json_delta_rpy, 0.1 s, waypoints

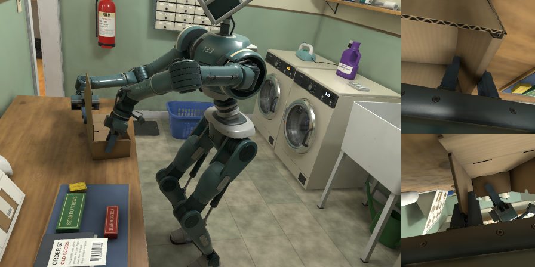R 550 -88 861, 6 90 -42, -100 5 -2, 3. L 505 118 847, 37 8 -93, 7 99 11, 27. Base. Camera 704 1148 1463, -43 -78 -45, -90 42 14

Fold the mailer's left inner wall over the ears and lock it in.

{"right": {"position": {"x": 1.2, "y": -0.4, "z": 1.2}, "rotation": {"roll": -0.3, "pitch": -0.3, "yaw": 0.1}, "grip": 0.00}, "left": {"position": {"x": -1.1, "y": 7.1, "z": -10.0}, "rotation": {"roll": -3.8, "pitch": 1.2, "yaw": 0.0}, "grip": 0.08}, "base": {"forward": 0.0, "left": -0.3, "turn_left": 0.0}}
